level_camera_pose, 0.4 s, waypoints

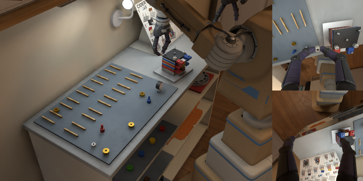R 420 605 1292, 0 100 0, -85 0 -53, 126, tips 0 -74 146, 0 74 147. L 114 705 1180, 0 100 0, 75 0 67, 11, tips 0 14 146, 0 -13 146. Base. Camera 871, 0 62 78, 100 0 0
R605651573500600500415500447126t500500500i500500500 L528676545500600500575500567011t500500500i500500500 B500500500

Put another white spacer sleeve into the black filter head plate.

L528676545500600500575500567000t500494498i500508497 B539409501
